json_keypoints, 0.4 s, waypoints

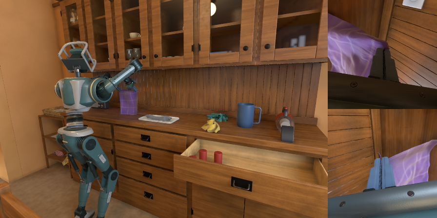R 541 -139 437, 71 -5 -70, -70 -18 -69, 2. L 561 100 437, 71 -6 -70, 70 -5 71, 2. Base. Camera -851 -1266 599, 85 50 -20, 50 -87 -3
{"right": {"points": [456.2, -132.0, 521.4, 549.1, -136.6, 444.8, 533.8, -140.6, 429.6]}, "left": {"points": [475.8, 107.4, 521.2, 568.8, 99.6, 445.0, 553.4, 100.7, 429.3]}, "base": [0.0, 0.0, 0.000]}

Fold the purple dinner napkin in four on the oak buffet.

{"right": {"points": [467.0, -132.5, 505.0, 562.1, -137.0, 431.0, 546.3, -141.9, 414.7]}, "left": {"points": [486.5, 105.7, 505.4, 581.6, 98.4, 431.7, 565.9, 99.6, 414.8]}}
